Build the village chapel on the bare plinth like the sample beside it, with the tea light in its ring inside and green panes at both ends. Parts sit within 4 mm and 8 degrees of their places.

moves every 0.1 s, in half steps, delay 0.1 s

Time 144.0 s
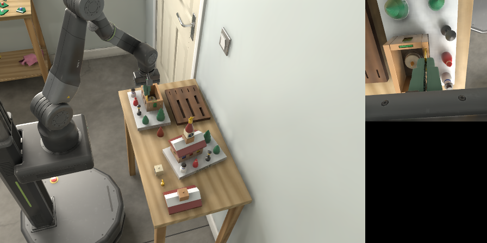C550 R482791527500600500404500470002e435658502

R500532498
R498522498
R498512500
hold
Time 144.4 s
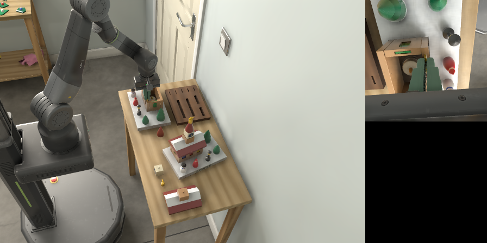C550 R482797527500600499404500470002e438660506

R500500498
hold
hold
R498500498500500500512
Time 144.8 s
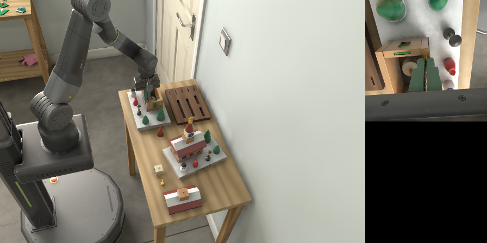C550 R482797527500600500404500470002e438660506

hold
hold
hold
R500494498
R501474490
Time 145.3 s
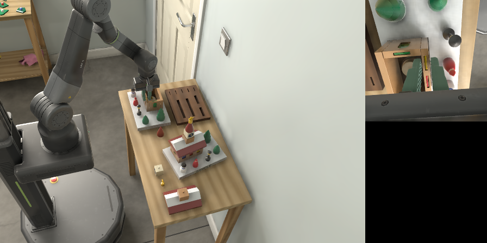C550 R482797527500600499404500470014e438660505

R502456476502500500539
R505460439
R513474405
R517490384
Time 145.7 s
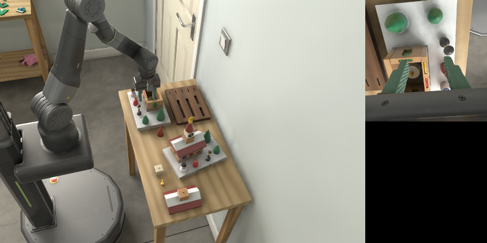C550 R484790515500600501404500470053e435655495

R517502380
R519508378
R521508378
R523508378
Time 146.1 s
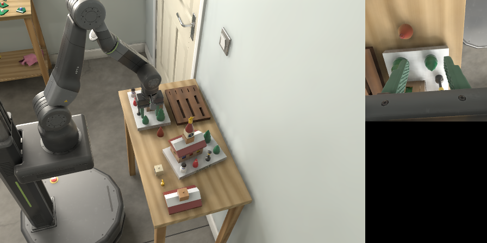C550 R488791492500600501404500470053e438654486

R527510380
R533510381
R539510383
R543508384
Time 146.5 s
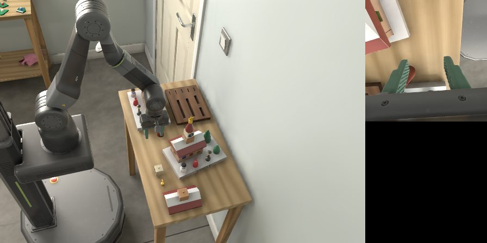C550 R495793463500600501404500470053e447656471

R549508386
R554510390
R558510391
R562508393
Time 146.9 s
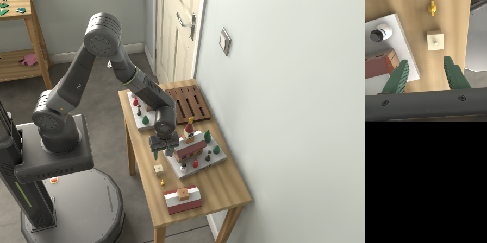C550 R507795438500600501404500470053e457661458

R562508395
R560508399
R557508405
R544506422
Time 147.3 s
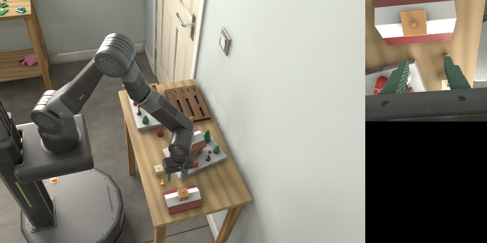C550 R519797418499600501404500470053e464668449

R530504446
R516500473
hold
hold
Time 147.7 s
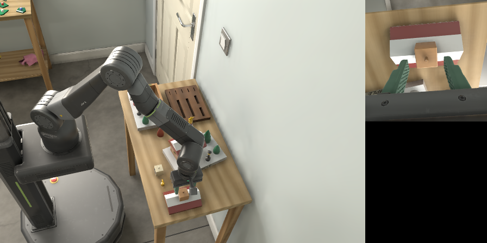C550 R525798408500600500405500470053e469673442

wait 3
R496498502
R496498504
hold
hold
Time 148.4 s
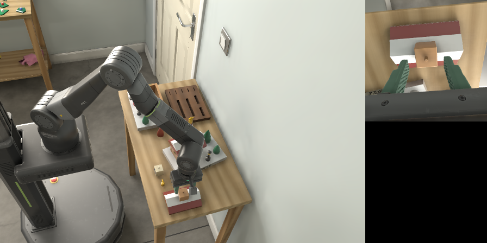C550 R525798409500600500405500470053e469673442

hold
R498522500
R498544500
R498546502
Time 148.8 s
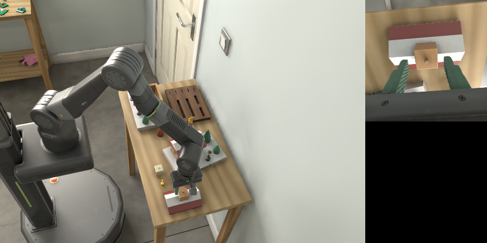C550 R525803409500600500405500470053e471676441

R496530502500500500476
R496514502
hold
hold
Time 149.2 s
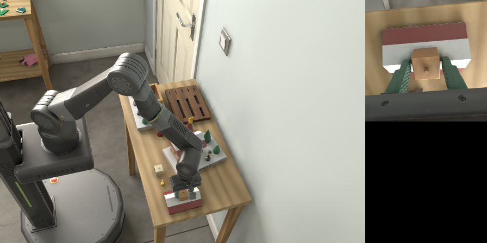C550 R525807409499600500405500470038e473678441

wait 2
R498494500
R498470500
R498438500
R498406502
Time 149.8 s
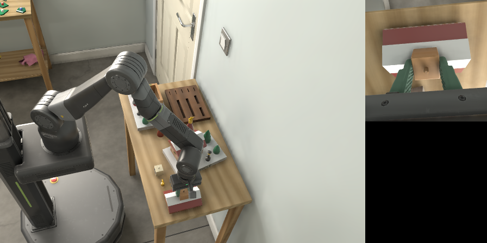C550 R525801409500600500405500470037e470675442

R496388506500496498500
R486386525500488498500
R474398548500480500500
R460428577500472500500
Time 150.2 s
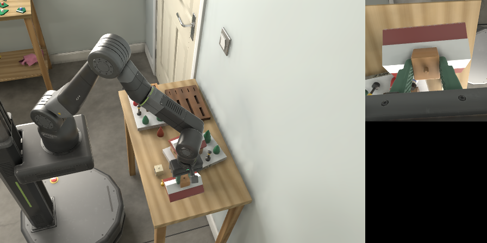C550 R523780412500600500407500465037e460665445

R451456598500468500500
R446478608500466500500
R444488611500462502500
R444492611500460502500
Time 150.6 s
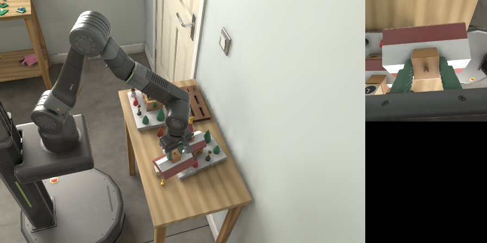C550 R511772437500600500421500439037e443654459

R445492613500458500500
R447492614500456500500
R453490614502454500500
R459490616502454500500
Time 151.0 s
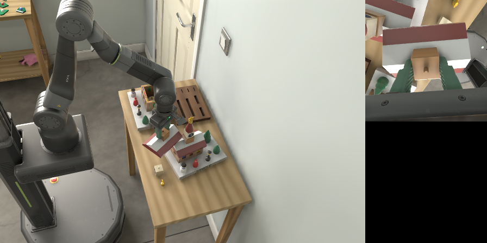C550 R500770462500600500445500416037e432649468

R463492619502454500500
R469492621500454500500
R475492620500454500500
R479492622502456500500
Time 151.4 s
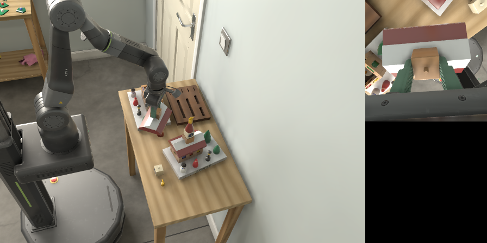C550 R493769488500600499477499403037e425648476

R484492624502458502500
R488492623502460502500
R489494623502462500500
R489500623502466500500
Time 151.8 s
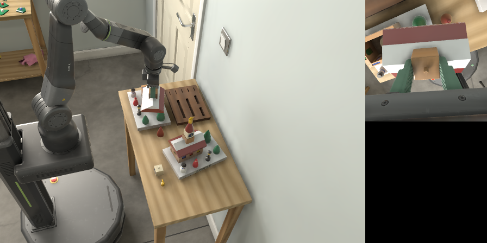C550 R490767515500600500508500400037e425649485

R489510619500468500500
R492538601500474500500
R494564577502480500500
R497568542
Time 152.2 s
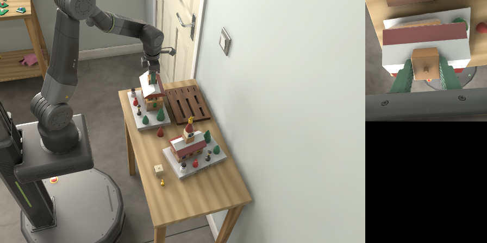C550 R487773535500600499526499404037e428653495

R499558516
R500532502
R500508498
hold
